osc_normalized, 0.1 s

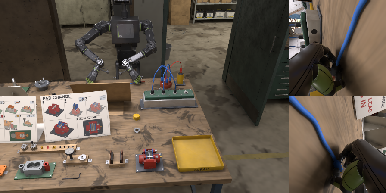R 557 -343 2, -2 -61 -79, 100 -3 -1, 4, tips 18 32 107, 18 58 108, 6 44 69, -10 40 62, -21 40 56. L 553 127 2, -3 70 -71, -100 -4 0, 5, tips 18 -32 106, 18 -61 108, 6 -44 65, -10 -41 58, -21 -40 53. Base. Camera 2448 68 1106, -83 4 -55, 5 100 0

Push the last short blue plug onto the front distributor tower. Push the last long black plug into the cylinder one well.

[-0.006, 0.014, 0.056, 0.048, -0.008, -0.001, 1.00, 0.000, 0.000, 0.000, 0.000, 0.000, 0.000, 0.000, 0.000, 0.000, 0.000, 0.000, 0.000, 0.000, 0.000, 0.000, 0.005, -0.001, 0.057, -0.072, -0.018, 0.014, 1.00, -0.004, 0.013, 0.003, 0.000, 0.000, 0.000, 0.000, 0.000, 0.000, 0.001, -0.004, -0.009, 0.000, 0.000, 0.000, 0.000, 0.000, 0.000]
